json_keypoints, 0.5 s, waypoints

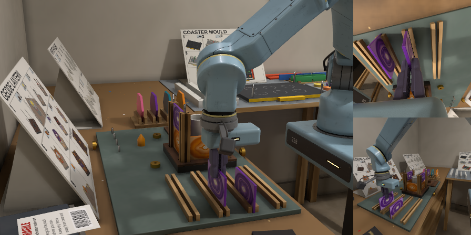R 550 263 92, 0 0 -100, 100 0 0, 4. Base. Camera 806 905 406, -25 -92 -29, -97 26 0
{"arm": {"points": [550.3, 263.4, 212.3, 538.6, 263.2, 92.3, 562.4, 263.2, 92.3]}, "base": [0.0, 0.0, 0.000]}

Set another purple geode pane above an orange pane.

{"arm": {"points": [547.5, 253.8, 332.3, 537.9, 253.5, 212.2, 557.9, 253.6, 212.3]}, "base": [0.0, 0.4, 0.000]}
